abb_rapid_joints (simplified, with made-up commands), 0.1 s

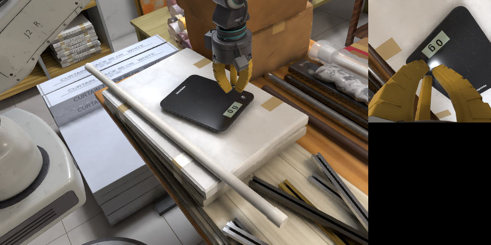R joints 9 55 75 50 -81, 576 -86 156, 0 0 -100, -95 33 0, 9. Torso joints 515. Camera 104 -540 664, 41 61 -68, 75 -65 -13
MoveAbsJ [9.5,55.2,74.8,49.7,-80.5], v10, fine, tool0;
g_MoveTo 8.8;
Set_torso [514.6];

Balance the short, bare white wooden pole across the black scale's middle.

MoveAbsJ [7.5,47.5,90.2,42.0,-82.5], v800, fine, tool0;
g_MoveTo 48.8;
